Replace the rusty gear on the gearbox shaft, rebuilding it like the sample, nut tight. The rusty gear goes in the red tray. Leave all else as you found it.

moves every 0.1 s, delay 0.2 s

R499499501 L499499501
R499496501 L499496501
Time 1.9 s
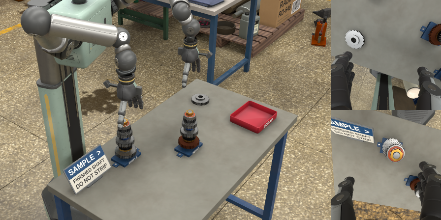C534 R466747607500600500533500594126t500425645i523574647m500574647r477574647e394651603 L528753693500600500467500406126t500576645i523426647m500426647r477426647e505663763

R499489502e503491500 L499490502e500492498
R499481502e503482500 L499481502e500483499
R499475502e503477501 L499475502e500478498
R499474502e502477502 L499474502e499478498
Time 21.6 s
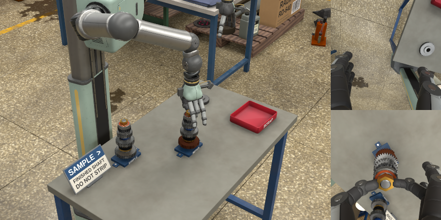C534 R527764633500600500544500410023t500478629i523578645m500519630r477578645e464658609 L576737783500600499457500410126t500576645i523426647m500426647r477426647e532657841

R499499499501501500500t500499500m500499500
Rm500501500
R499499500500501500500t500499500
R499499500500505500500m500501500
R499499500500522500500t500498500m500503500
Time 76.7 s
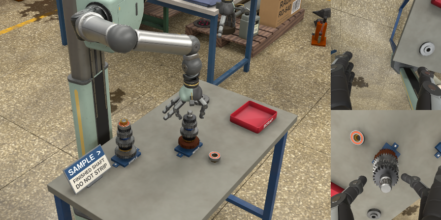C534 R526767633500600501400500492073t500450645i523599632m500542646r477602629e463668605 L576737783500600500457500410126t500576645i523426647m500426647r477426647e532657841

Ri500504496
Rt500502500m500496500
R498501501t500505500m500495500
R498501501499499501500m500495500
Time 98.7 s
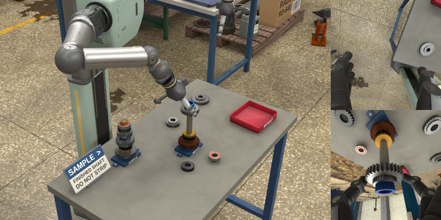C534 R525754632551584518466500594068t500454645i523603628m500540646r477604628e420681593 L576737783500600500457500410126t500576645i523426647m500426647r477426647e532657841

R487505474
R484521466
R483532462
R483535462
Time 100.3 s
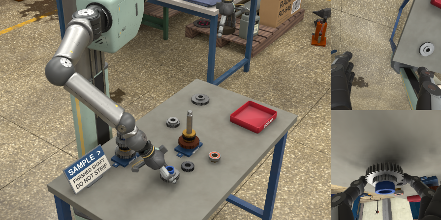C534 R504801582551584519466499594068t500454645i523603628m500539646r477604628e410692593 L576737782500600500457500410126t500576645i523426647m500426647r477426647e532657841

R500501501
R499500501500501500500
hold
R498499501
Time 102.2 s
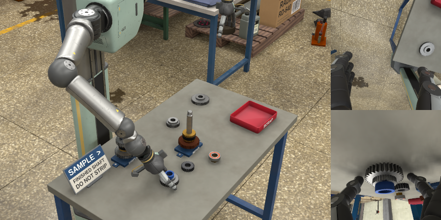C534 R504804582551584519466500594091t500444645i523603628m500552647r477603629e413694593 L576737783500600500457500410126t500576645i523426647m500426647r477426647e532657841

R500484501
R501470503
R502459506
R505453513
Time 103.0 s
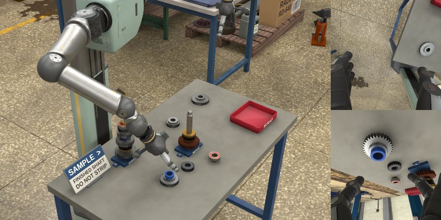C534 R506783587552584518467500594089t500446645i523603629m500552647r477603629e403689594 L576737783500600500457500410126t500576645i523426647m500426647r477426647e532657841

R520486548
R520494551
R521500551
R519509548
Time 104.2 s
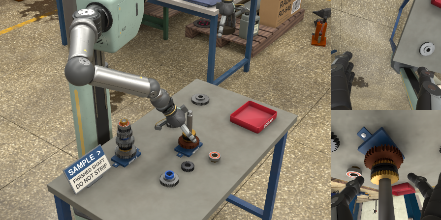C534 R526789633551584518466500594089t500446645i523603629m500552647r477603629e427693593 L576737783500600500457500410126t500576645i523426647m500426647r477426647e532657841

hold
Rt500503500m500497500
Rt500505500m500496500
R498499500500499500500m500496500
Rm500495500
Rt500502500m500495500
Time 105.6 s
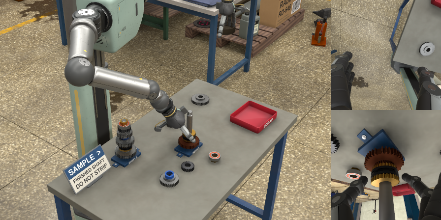C534 R525789633551584519466500594067t500454645i523603629m500539647r477603629e427693593 L576737783500600500457500410126t500576645i523426647m500426647r477426647e532657841

Rt500505500m500495500
Rt500505500m500495500
Rt500505500m500495500
Rt500505500m500499500
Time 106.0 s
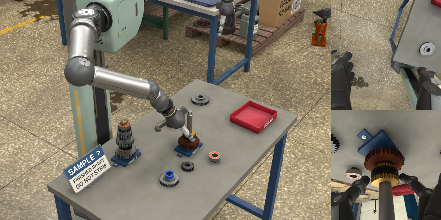C534 R525789633551584519466500594058t500458645i523603629m500534647r477603629e427693593 L576737783500600500457500410126t500576645i523426647m500426647r477426647e532657841

R499500500500501500500t500501500m500498499
Rt500510499i500497502m500484496r500498501
Rt500519496i500494505m500469490r500495504
Rt500527493i500494505m500461484r500494505
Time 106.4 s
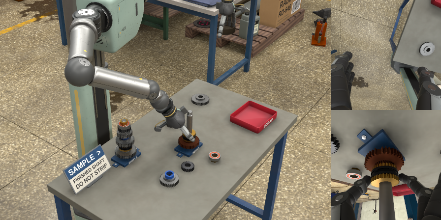C534 R525789633551584519466500594054t500461645i523603629m500533647r477603629e427693593 L576737783500600500457500410126t500576645i523426647m500426647r477426647e532657841

R499499500i500494505r500494505
Rt500527493i500505495m500461484r500505496
Ri500507494
hold
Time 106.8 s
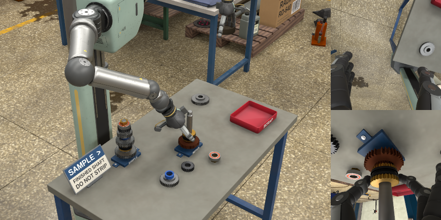C534 R525789633551584518466500594050t500463645i523597634m500530646r477597634e427693593 L576737783500600500457500410126t500576645i523426647m500426647r477426647e532657841

hold
hold
Rr500501499
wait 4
R499492500
R499483500
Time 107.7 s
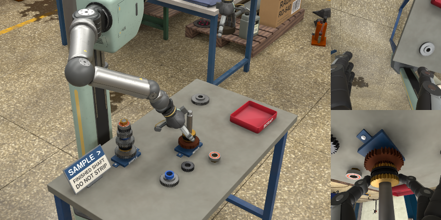C534 R525789633551584519466500594049t500463645i523604628m500530646r477604628e427693593 L576737783500600500457500410126t500576645i523426647m500426647r477426647e532657841

R499469500
R500457500
R499450500e492481500 Le501498498
R499445500e491479500
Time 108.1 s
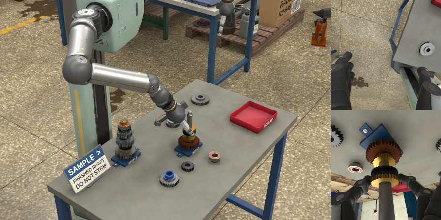C534 R525778633551584519466500594049t500463645i523604628m500530646r477603628e424689593 L576737783500600500457500410126t500576645i523426647m500426647r477426647e532657841

R499443499e493481501
R500443500e496483501
R501448503e500483501
R503459508e506483501
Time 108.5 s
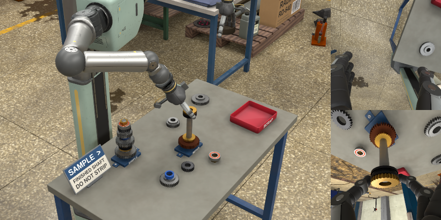C534 R525758633551584519467500594049t500463645i523604628m500530646r477603628e420683593 L576737783500600500457500410126t500576645i523426647m500426647r477426647e532657841

R508482516e517490501
R513505523
R514526526
R515538527
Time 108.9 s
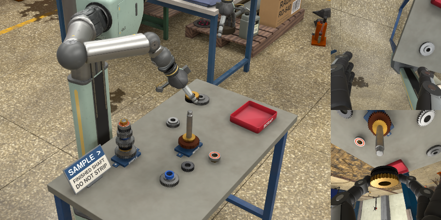C534 R528745637551584519467500594049t500463645i523604628m500530646r477603628e422677593 L576737783500600500457500410126t500576645i523426647m500426647r477426647e532656841

R513543526
R512544526e536518505
R512544525e536518506
R513545525e535521509
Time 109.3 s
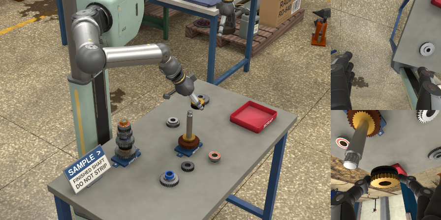C534 R535762649551584518466500594049t500463645i523604628m500530646r477603628e437681594 L576737783500600500457500410126t500576645i523426647m500426647r477426647e532657841

R512545525e533524510
R512547525e533527513
R512545522
R510542520
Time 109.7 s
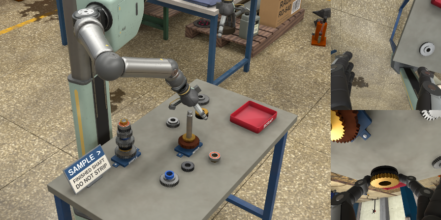C534 R541783660551584518466500594049t500463645i523604628m500530646r477603628e452690598 L576737783500600500457500410126t500576645i523426647m500426647r477426647e532656841

R506536514
R503527509
R501515503
R499507501
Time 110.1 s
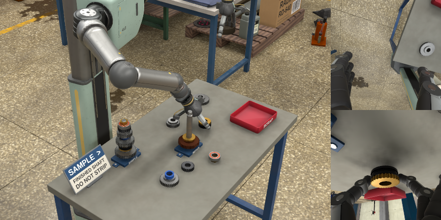C534 R545801668551584518466500594049t500463645i523604628m500530646r477603628e462702604 L576737783500600500457500410126t500576645i523426647m500426647r477426647e532656841

R498503499
R498502500
hold
hold
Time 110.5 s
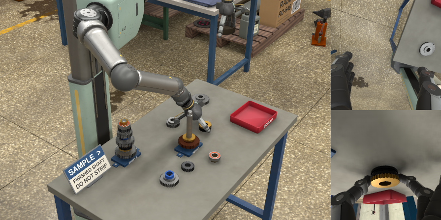C534 R546804668551584518466500594049t500463645i523604628m500530646r477603628e464706606 L576737783500600500457500410126t500576645i523426647m500426647r477426647e532656841

hold
hold
hold
R498499499
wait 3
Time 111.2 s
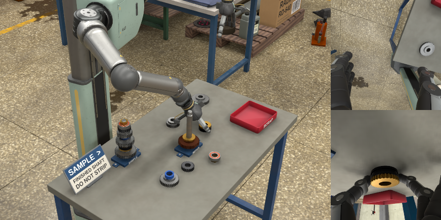C534 R546805668551584518466500594049t500463645i523604628m500530646r477603628e463706606 L576737783500600500457500410126t500576645i523426647m500426647r477426647e532656841

Rt500514498m500479495
Rt500499500m500499500
Rm500501500
R499499499500499500500
R499499499500500500500t500500499
R499498500t500499500m500500499
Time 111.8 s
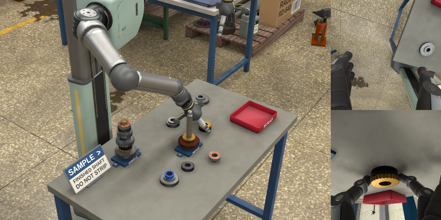C534 R546805668551584518466500594053t500461645i523604628m500532647r477603628e463706606 L576737783500600500457500410126t500576645i523426647m500426647r477426647e532656841

Rt500495500m500504500
Rt500491500m500511500r500499500
Ri500499501
Rt500496500m500507500
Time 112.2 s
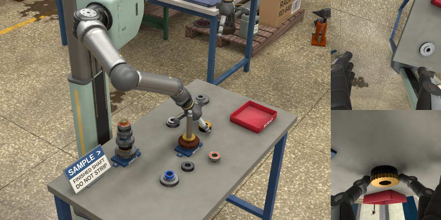C534 R546804668551584518466500594056t500460645i523604628m500533646r477603628e463706605 L576737783500600500457500410126t500576645i523426647m500426647r477426647e532656841

R499498500t500500501m500502500r500502498
R498493499t500499500m500502500r500502498e501494499
R498486498t500500501e500488497
R496473494t500500499
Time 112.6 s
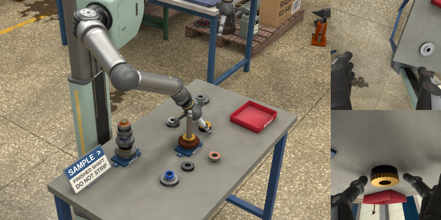C534 R546804668551584518466500594072t500453645i523603629m500543646r477599632e463706605 L576737783500600500457500410126t500576645i523426647m500426647r477426647e532656841

R493462490t500501500
R490456483t500501500r500503498
R487454478t500499500
R484455475t500499500r500504496
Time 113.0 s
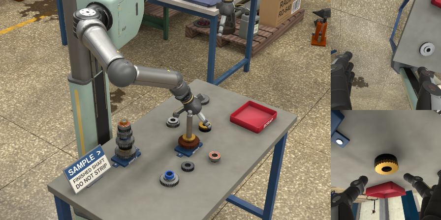C534 R544791665551584518466500594073t500454645i523603629m500544646r477598633e458696601 L576737783500600500457500410126t500576645i523426647m500426647r477426647e532656841

R484457474r500503497e469475489
R483458471e467477490
R482460470e464481492
R480462468e462485494
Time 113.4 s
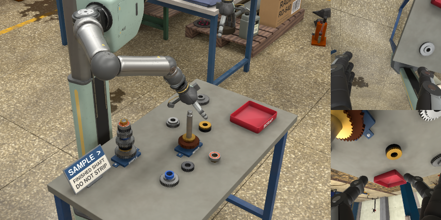C534 R537772654551584518466500594073t500453645i523603629m500544646r477601630e443685595 L576737783500600500457500410126t500576645i523426647m500426647r477426647e532657841

R480468467e462489496
R481484469
R483502473
R489525481
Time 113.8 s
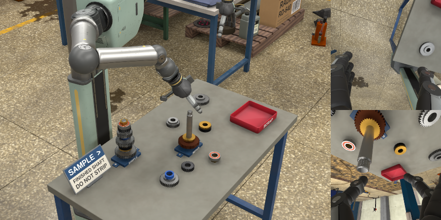C534 R529757640551584519466500594073t500453645i523603629m500544646r477602629e425681593 L576737783500600500457500410126t500576645i523426647m500426647r477426647e532657841

R494542489
R497551495
R498551499e510517500
R498548501e514515501
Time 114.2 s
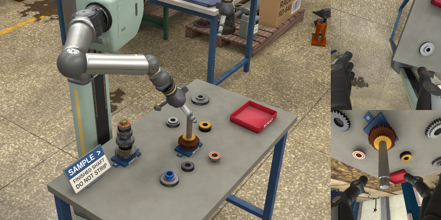C534 R525767633551584519466499594073t500453645i523603629m500544646r477602629e422686592 L576737783500600500457500410126t500576645i523426647m500426647r477426647e532657841

R499542501e514514501
R499531501
R499519501
R499508500
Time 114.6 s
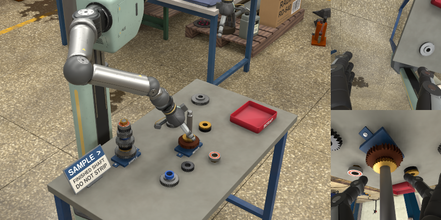C534 R525790632551584519466500594073t500453645i523603629m500544646r477602629e427694593 L576737783500600500457500410126t500576645i523426647m500426647r477426647e532657841

hold
hold
hold
hold
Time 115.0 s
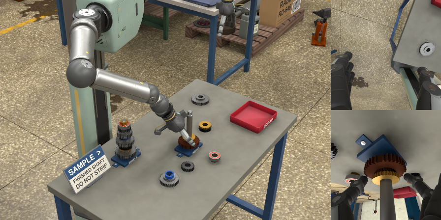C534 R525794632551584519466500594073t500453645i523603629m500544646r477602629e428695593 L576737783500600500457500410126t500576645i523426647m500426647r477426647e532656841

hold
R499499501
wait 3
R500499501t500503500m500496500
Rt500505500m500495500
Rm500495500
R499499500500499499500t500505500m500495500
Rt500505500m500495500
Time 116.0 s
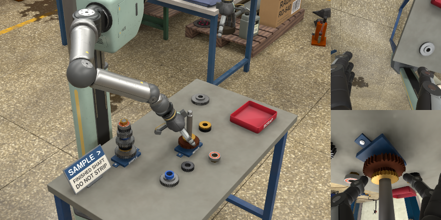C534 R525793633551584519466500594069t500455645i523603629m500542646r477602629e428695593 L576737783500600500457500410126t500576645i523426647m500426647r477426647e532656841

R499499500500500500500t500505500m500495500
Rt500505500m500495500
Rt500505500m500495500
Rt500505500m500495500
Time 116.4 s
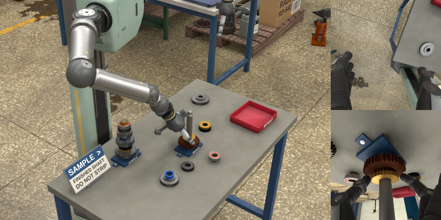C534 R525793633551584519466500594057t500461645i523603629m500536646r477602629e428695593 L576737783500600500457500410126t500576645i523426647m500426647r477426647e532656841

Rt500501500m500495500
R499499500500501500500t500504499i500499501m500494499
Rt500512498i500495504m500483496r500495504
Rt500519495i500494505m500473491r500494505
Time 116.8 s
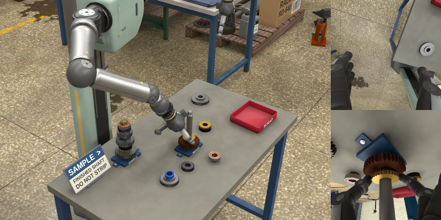C534 R525793633551584519466500594052t500463645i523603629m500533647r477602629e428695593 L576737783500600500457500410126t500576645i523426647m500426647r477426647e532656841

Rt500520495i500494505m500471490r500494505
R499499501t500521495i500494505m500470491r500494505
Ri500494505m500471491r500493505
Ri500493505r500493505
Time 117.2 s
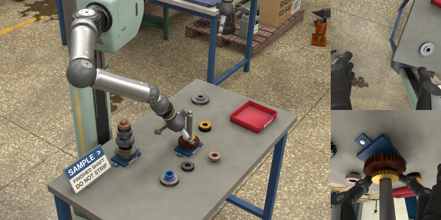C534 R525793632551584518467500594048t500465645i523598633m500531646r477597633e428695593 L576737783500600500457500410126t500576645i523426647m500426647r477426647e532656841

Ri500493505r500493504
Ri500505496r500510492
Ri500507495r500510492
Ri500506495
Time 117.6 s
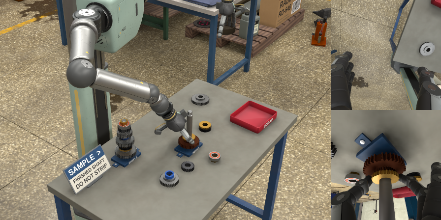C534 R525793633551584518467500594048t500465645i523590639m500531646r477590639e428695593 L576737783500600500457500410126t500576645i523426647m500426647r477426647e532656841

Ri500505496r500507495
Ri500505496r500504497
Ri500507494r500503497
hold
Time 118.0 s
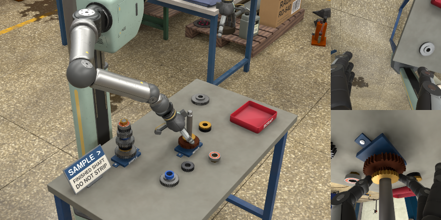C534 R525793633551584518467500594048t500465645i523596634m500531646r477600631e428695593 L576737783500600500457500410126t500576645i523426647m500426647r477426647e532656841

hold
hold
hold
R499493500
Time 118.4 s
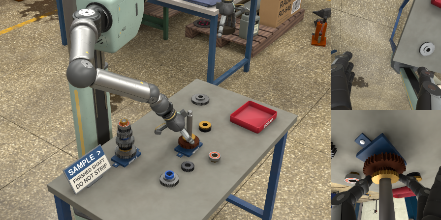C534 R525793633551584518467500594048t500465645i523602630m500531646r477603628e428695593 L576737783500600500457500410126t500576645i523426647m500426647r477426647e532656841

R499486500
R499474500
R498462500
R498454500
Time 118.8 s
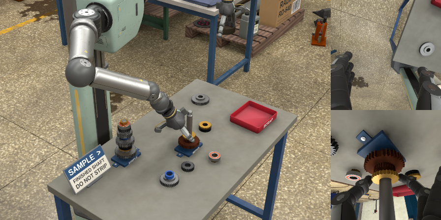C534 R526787633551584518467500594048t500465645i523602630m500531646r477603628e426693593 L576737783500600500457500410126t500576645i523426647m500426647r477426647e532656841

R499451500e492481500 Le501498498
R499448500e493481500
R499448500e495482501
R499455500
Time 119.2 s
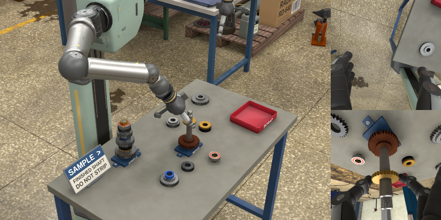C534 R525770633552584518467500594048t500465645i523602630m500531646r477603628e422687592 L576737783500600500457500410126t500576645i523426647m500426647r477426647e532656841

R499463502499500500500
R501475511
R504489522
R507503534
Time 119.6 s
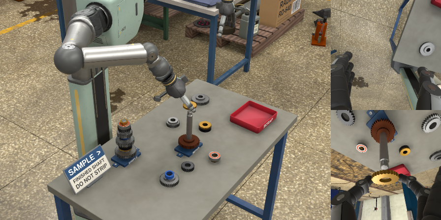C534 R525751633552584518467500594048t500465645i523602630m500531646r477603628e419681593 L576737783500600500457500410126t500576645i523426647m500426647r477426647e532656841

R509512543e536496502
R509517547
R509518547
R508519548501500500500
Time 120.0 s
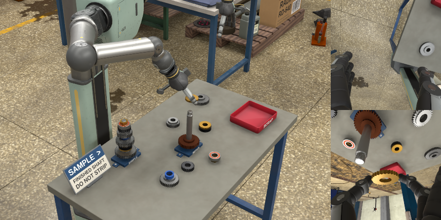C534 R529754649551584518467501594048t500465645i523602630m500531646r477603628e430679593 L576737783500600500457500410126t500576645i523426647m500426647r477426647e532656840

R508520546
R508520546e551508517
R508520545e551507521
R508520546e549509525
